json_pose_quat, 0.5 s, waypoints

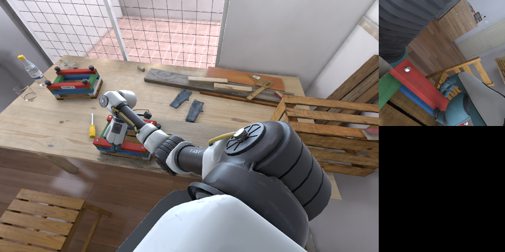R 519 -151 133, 26 12 -96, -48 88 -3, 32, tips 14 24 124, 23 71 125, 6 71 124, -10 43 56, -22 42 50. Base. Head -51 54. Camera 39 -60 793, 37 -45 -81, -77 -64 0
{"arm": {"position": [0.519, -0.151, 0.133], "rotation": [0.144, -0.248, 0.958, 0.024], "gripper": 0.032, "thumb": [0.014, 0.024, 0.124], "index": [0.023, 0.071, 0.125], "middle": [0.006, 0.071, 0.124], "ring": [-0.010, 0.043, 0.056], "little": [-0.022, 0.042, 0.050]}, "base": [0.000, 0.000, 0.000], "head": [-0.882, 0.939]}

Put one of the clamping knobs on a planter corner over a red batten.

{"arm": {"position": [0.518, -0.151, 0.189], "rotation": [0.145, -0.249, 0.957, 0.024], "gripper": 0.050, "thumb": [0.015, 0.014, 0.124], "index": [0.024, 0.079, 0.126], "middle": [0.007, 0.080, 0.125], "ring": [-0.010, 0.041, 0.062], "little": [-0.021, 0.039, 0.058]}}
